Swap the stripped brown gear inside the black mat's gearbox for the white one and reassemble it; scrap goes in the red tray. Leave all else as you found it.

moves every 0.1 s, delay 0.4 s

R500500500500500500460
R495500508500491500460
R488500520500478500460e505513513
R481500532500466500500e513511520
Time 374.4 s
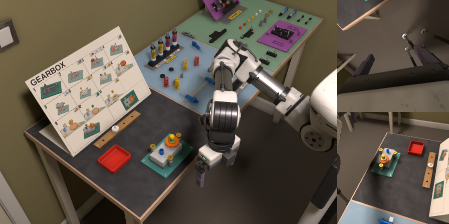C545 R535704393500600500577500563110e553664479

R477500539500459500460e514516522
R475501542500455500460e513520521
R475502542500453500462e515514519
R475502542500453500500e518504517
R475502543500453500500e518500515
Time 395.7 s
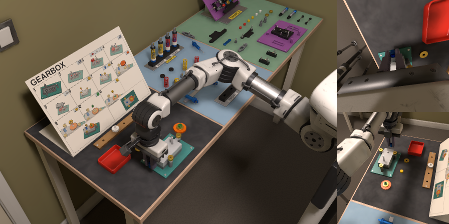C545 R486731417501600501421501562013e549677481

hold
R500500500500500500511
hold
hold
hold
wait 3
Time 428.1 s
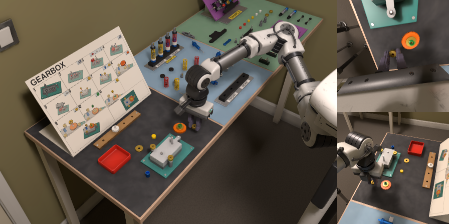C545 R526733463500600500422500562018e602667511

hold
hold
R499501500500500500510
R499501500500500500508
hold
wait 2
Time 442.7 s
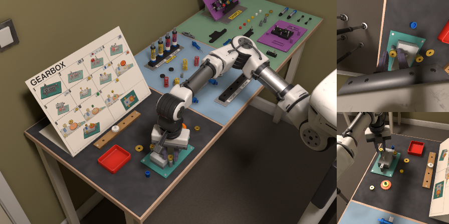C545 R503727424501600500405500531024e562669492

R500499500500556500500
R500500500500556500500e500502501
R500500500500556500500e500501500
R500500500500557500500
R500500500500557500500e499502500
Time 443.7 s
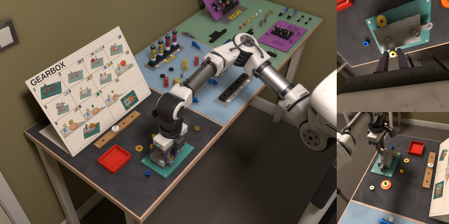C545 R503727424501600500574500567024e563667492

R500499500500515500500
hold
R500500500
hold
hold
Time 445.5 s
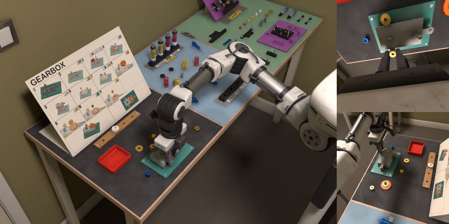C545 R503727424500600501549499587017e561676493

R500500500500444500500
R500500500500444500500e498509500
R500500500500443500500e501496500
R500500500500443500500e503491501
R500501500499444500500
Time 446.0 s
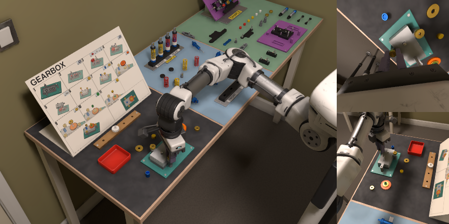C545 R503727424501600500449500586017e559682493

R500501500499444499500e499508501
R500501500500443499500e499504500
R500500500500443500500e502492500
R500501500500444500500e501495500
R500501500500444500500
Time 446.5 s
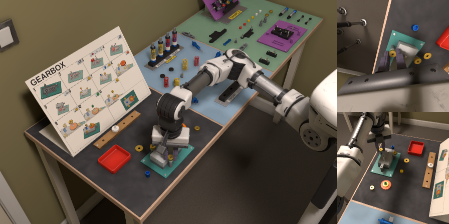C545 R503727424500600500400500499017e559683493

R500501500500444500500e498509500
R500500500500444500500e502493500
R500501500500443500500e502492500
R501501500500443500500
R501501500500447500510e498509500
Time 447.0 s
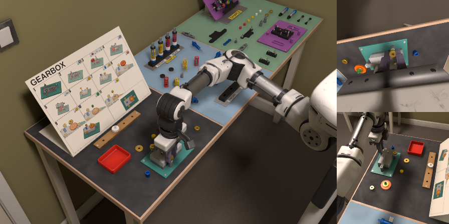C545 R503727424500600500450500413017e559683493

R501501500500466499507
R500501500500489499500
R500501500500519500500e501496500
R500500500500543500500
R500499500500554500500e503490501
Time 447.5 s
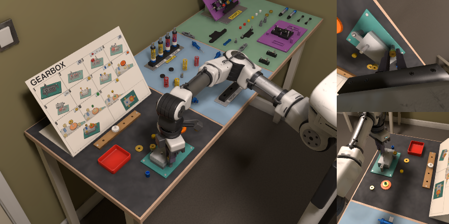C545 R503727424500600500545500411017e559684493

R500500500500557500500
R500500500500557500500e503486499
R500500500500556500500
R500499500500556500500
R500499500500556500500e503487499
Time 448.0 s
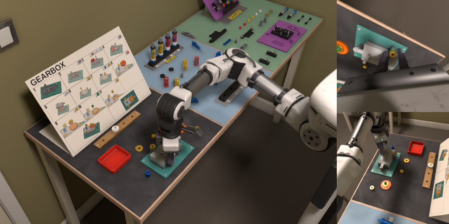C545 R503727424501600500490500401024e559682493

R500500500501556500500
R500500500501557500500e504483498
R500500500500557500500
R500500500500556500500e504485498
R500500500500556500500
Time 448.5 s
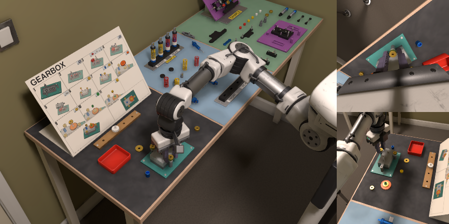C545 R503727424501600500409501459024e561676493

R500500500500556500500e502494499
R500500500500556500500e501499500
R500500500500556500500
R500500500500556500500e500502501
R500500500500557500500
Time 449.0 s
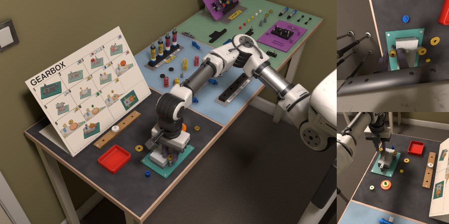C545 R503727424501600500419500559024e563668492

R500500500500557500500e500498499
R500499500501556500500e499502500
R500500500501556500500
R500501500500556500500e500502501
R500500500500556501500e500502501
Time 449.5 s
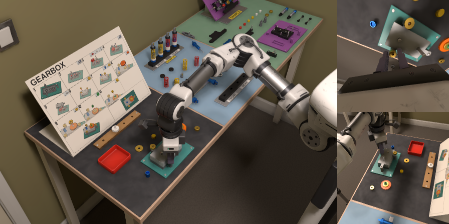C545 R503727424501600500510500599024e563667492

R500500500500556501500
R500500500500557500500
R500500500500553500484e500500500
R500500500500535500500
R500500500500515500500
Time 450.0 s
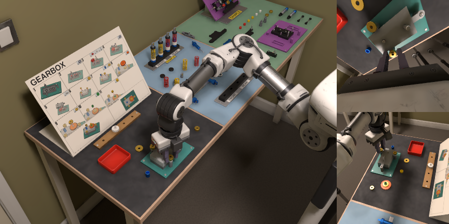C545 R503727424500600500591499542024e563667492

hold
hold
hold
hold
R500500500500477500500
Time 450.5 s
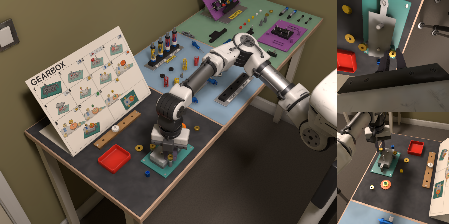C545 R503727424501600500598499479017e563666491

R500500500500454500500
R500500500500444500500e496516503
R500500500500444500500
R500500500500444500500e497513502
R500500500500444500500
R500500500500443500500e497513501
R500500500500443499500
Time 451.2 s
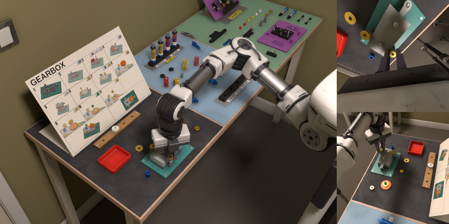C545 R503727424501600500595499532017e562671492

R500500500500444499500e498510501
R500500500499444500500
R500500500500444500500
R500500500500444499500e497509499
R500500500500443499500e499504500
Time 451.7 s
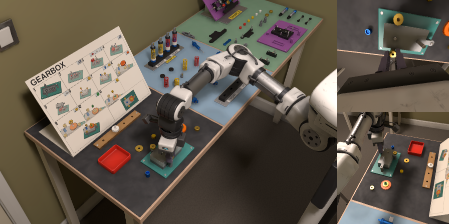C545 R503727424500600501519499598017e560679493

R500500500500443500500e502492500
R500500500500444500500
R500500500500444500500e499504500
R500500500499443499500
R500500500500443500500e502495501
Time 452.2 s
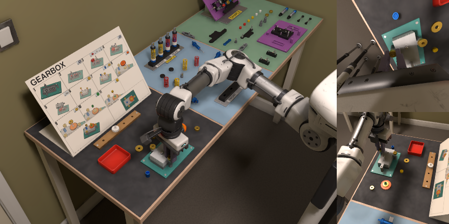C545 R503727424501600500425500566017e559683493

R500500500500444500500e502491500
R500500500500444500500e500500500
R500500500500444500500
R500500500500444499500e500499500
R500500500500443500500e502491500
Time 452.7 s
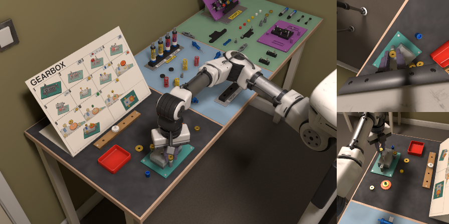C545 R503727424500600500405500468017e559683493

R500500500500443500500e501496500
R500500500500444500500
R500500500500448500510e498509500
R500500500500465499507
R500500500500489500500
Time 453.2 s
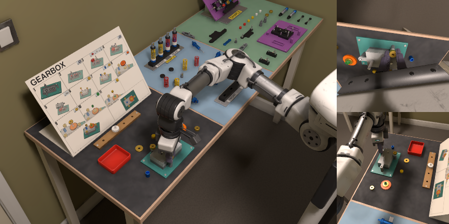C545 R503727424500600500480500402017e559682493

R500500500500519500500
R500500500500543500500e502491500
R500500500500554500500
R500500500500557500500e503488500
R500500500500557500500
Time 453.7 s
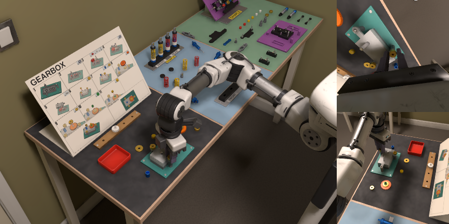C545 R503727424500600500549500413024e558685493

R500499500500556500500e503488500
R500500500500556500500
R500500500500556500500e504487500
R500500500500556500500
R500500500501557500500e504486499
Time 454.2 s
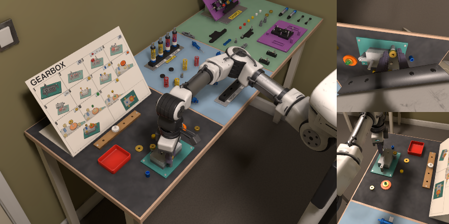C545 R503727424501600500459501409024e560680493

R500500500500557500500e504484498
R500500500500556500500
R500500500500556500500e504485497
R500500500500556500500
R500499500500556500500e500500500
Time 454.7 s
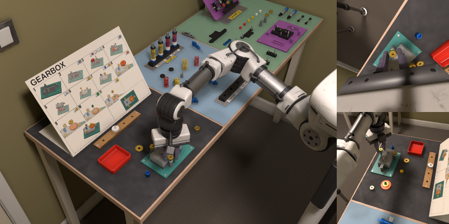C545 R503727424501600500401501490024e561673493

R500499500500556500500
R500500500500556500500e500500500
R500500500500557500500e500501500
R500500500500557500500
R500500500500556500500e499502500
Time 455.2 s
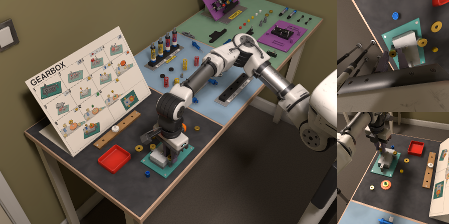C545 R504726424501600500441500581024e563667492

R500500500500556500500
R500501500500556500500
R500500500500556500500e500500500
R500499500500553500485
R500500500500535500500
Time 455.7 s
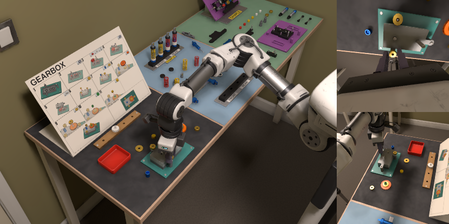C545 R503726424501600500540499592024e563667492

R500500500501511500500
R500500500500481500500
R500500500500457500500
R500500500500446500500
R500500500500444500500e496514502
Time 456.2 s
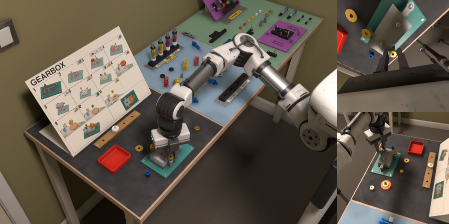C545 R503727424501600500597499524024e563666491

R500500500500443500500
R500500500500443500500e497512501
R500500500500444500500
R500500500500444500500e497512501
R500500500500444500500
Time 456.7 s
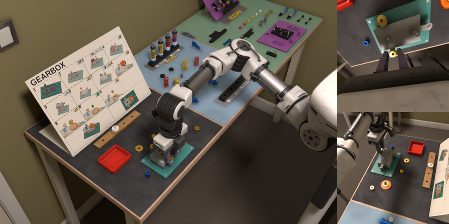C545 R503726424501600500558500581020e561673493

R500500500500444499500e497510500
R500500500500443499500
R500499500500443500500e498509500
R500499500499444500500e501500501
R500499500500444500500e502492500
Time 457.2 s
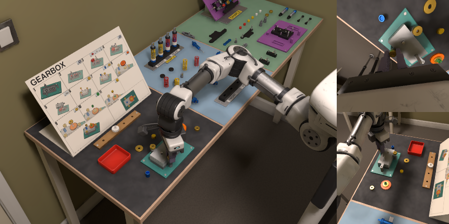C545 R503726424500600500459500591018e560680493

R500499500500444500500
R500499500500444500500e499505500
R500499500500443500500e499503500
R500499500500443500500e502492500
R500499500500444500500e501495500
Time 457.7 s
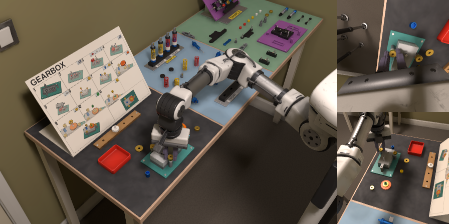C545 R503726424500600500400500510018e559682493

R500498500500444499500
R500498500500444499500e499504500
R500498500500444500500e502492500
R500498500500443500500e502492500
R500499500500447500500
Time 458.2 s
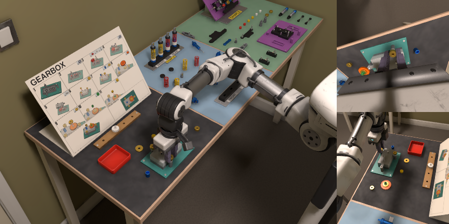C545 R503726424500600500442500419018e559682493

R500501500500467500500
R500500500500488500500
hold
hold
R499494499500517500500e500490498
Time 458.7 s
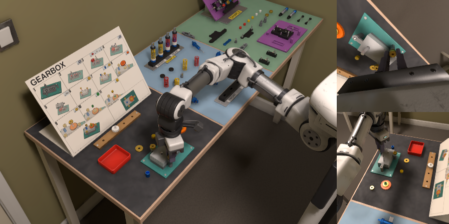C545 R503726424500600501539500408018e559682493

R497487497500534500500e499485496
R491489492500545500500e494485491
R485496487499550500500e490486487
R482502485500552500500e488488485
R483505484500552500500e487492484
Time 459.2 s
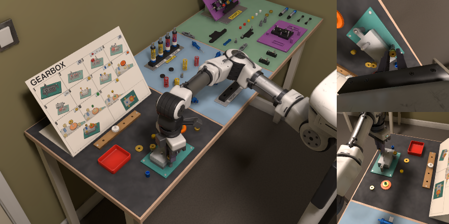C545 R503725424500600501540500409018e559682493

R483508485500553500500e487494484
R483509486500553501500e488493484
R483509486500553501500e488494484
R484510485500553500500e488496483
R485512486500553500500e488497483
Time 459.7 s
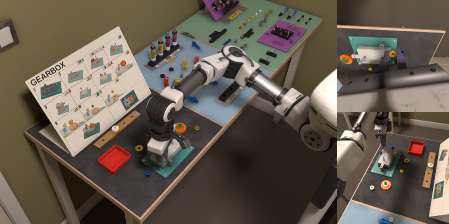C545 R496723417501600500453500412018e554675485

R485513487500553500500e489498484
R485514488500553501500e490498485
R486516489500550500500e490500485
R490517491500534500500
R494517494500516500500
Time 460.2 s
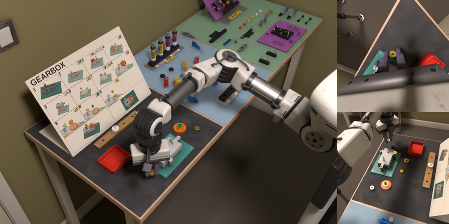C545 R488729409501600500400501491018e547672476

R497512498
R499505500
R500502500
hold
hold
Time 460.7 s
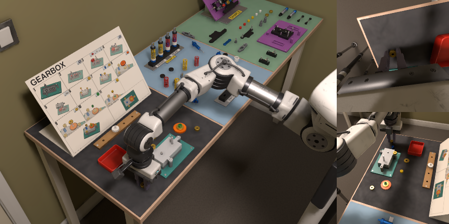C545 R482737404501600500418501558018e543673470

R501501500
R501501500500500500510
R501501500500500500508
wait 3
R500500500
hold
hold
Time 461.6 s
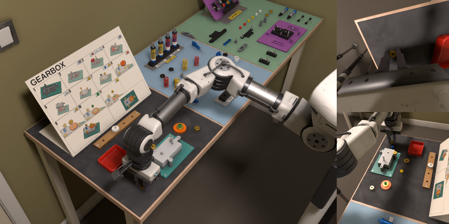C545 R481738404500600500419500559025e542674470

R500486500
R500473501500504500500
R502471507500523500500e507480501
R503477513500543500500e511481506
R505481519500554500500e511492512
R506483521500557500500
R505484523500558500500e511498515
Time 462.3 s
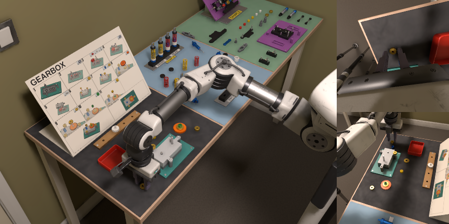C545 R481733404500600500420500560026e543672470

R505484523500557500500
R506487524500557499500e513495514
R506488525500558499500e513497514
R507491525500558500500e514495514
R507493526500557500500e514500516
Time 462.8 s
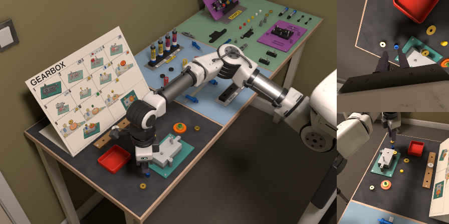C545 R484722414500600500502500600026e549666476

R507498526500557500500e514501515
R506505525500557500500e515497513
R504514518500555500500e512495509
R502521511500549500500e507497505
R501523505500530500500
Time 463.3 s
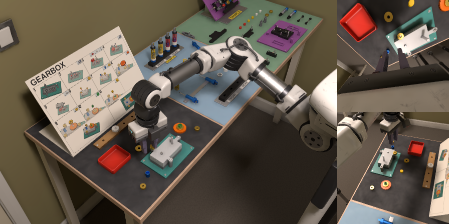C545 R487716427500600500588500547026e556664484

R501520502500511500500
R500512501
hold
R500500499
hold
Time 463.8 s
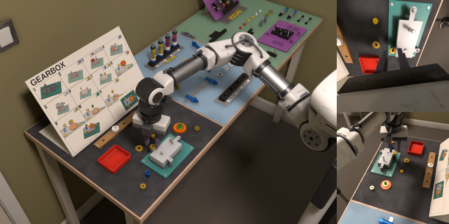C545 R488724435500600500592500462026e561664489

hold
hold
hold
R500500500500500500482
hold
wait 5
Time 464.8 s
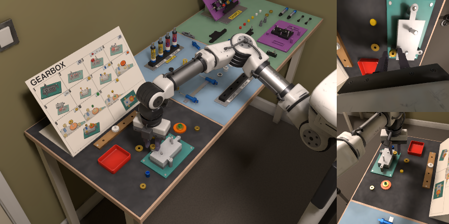C545 R489727436500600500592500460026e561665489

hold
R500501500500477500500
R500501500500453500500e498510503
R500501500500444500500
R500501500500444500500e497511502
R500501500500444500500
R500501500500443500500
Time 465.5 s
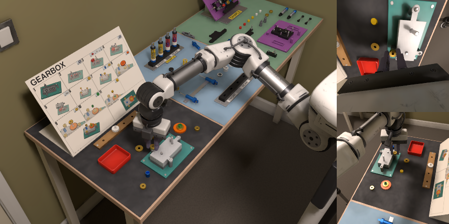C545 R489727436500600500596500472018e561666489

R500501500500443500500e498511502
R500501500500444500500
R500501500500444500500e498509501
R500501500500444500500
R500501500500443500500e498509501
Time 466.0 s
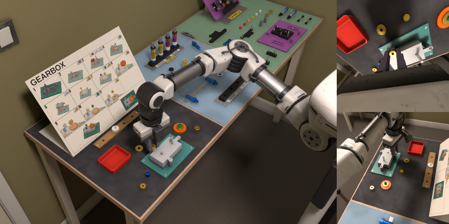C545 R489727436500600500573500569018e560673491

R500501500500443500500
R500501500500444500500e498507500
R500501500500444500500
R500501500500444500500e498508500
R500501500500444500500
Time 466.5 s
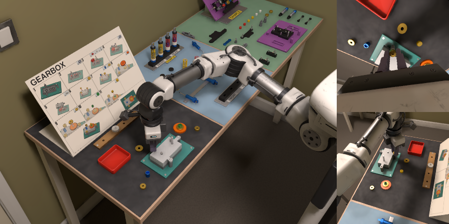C545 R489727436500600500477500597018e559678492

R500501500500443500500e497506499
R500501500500443500500
R500501500500444500500e499505500
R500501500500444500500
R500501500500444500500e498505499
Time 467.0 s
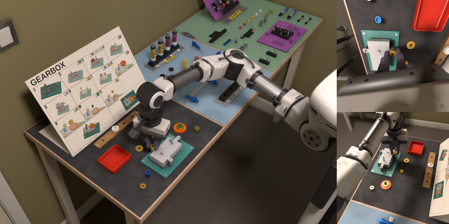C545 R488727436500600500404500529018e558682492

R500501500500443500500e500501500
R500501500500443500500e503491501
R500501500500444500500e503491501
R501501500500444500500
R501501500500447500510e500506501
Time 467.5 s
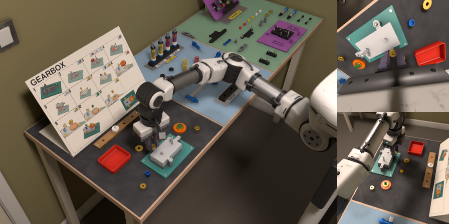C545 R488727436500600500427500432018e557685492

R501501500500465500506
R500501500500489499500
R500501500500519500500
R500500500500544500500e501494500
R500499500500555500500
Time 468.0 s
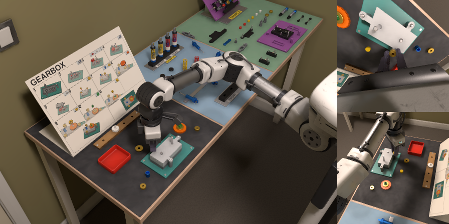C545 R488727436500600500520500402018e557684492

R500499500500556500500e503492501
R500500500500556500500
R500500500500556500500e502492500
R500500500500556500500
R500500500500557500500e502492500
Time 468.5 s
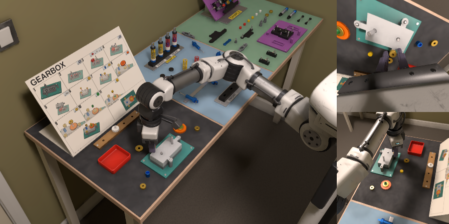C545 R489727435501600500480500402024e557683492

R500500500500557500500
R500500500500556500500e502490499
R500500500500556500500
R500500500500556500500e501490498
R500500500500556500500
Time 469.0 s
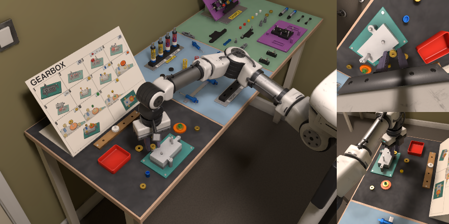C545 R489727436500600500405500468024e558679492

R500500500500556500500e502488498
R500500500500557500500
R500499500500557500500e502487497
R500500500500556500500
R500499500500556500500e502488497
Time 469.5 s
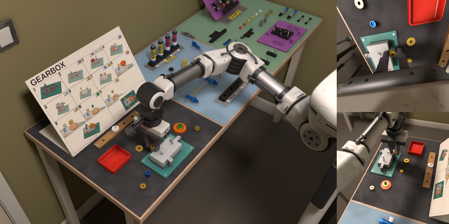C545 R489727436500600500425500566024e559674491

R500500500500556500500
R499500500500556500500e500500500
R500500500499556500500
R500500500499557500500
R500500500500557500500e500502501
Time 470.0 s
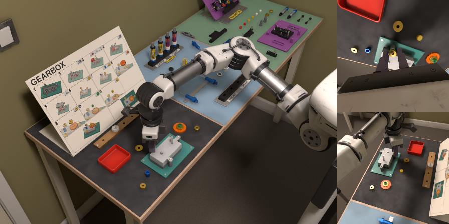C545 R489727436501600500519499598024e560668490

R500500500501556500500
R500501500500556500500
R500500499500553500485e503489497
R500500500500535500500
R500499500500515500500
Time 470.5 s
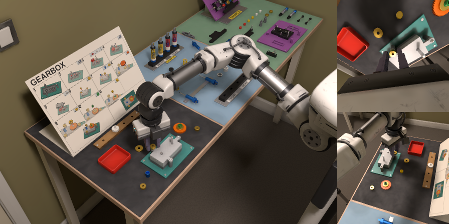C545 R489727436501600500595499532024e561667490

hold
hold
hold
hold
hold
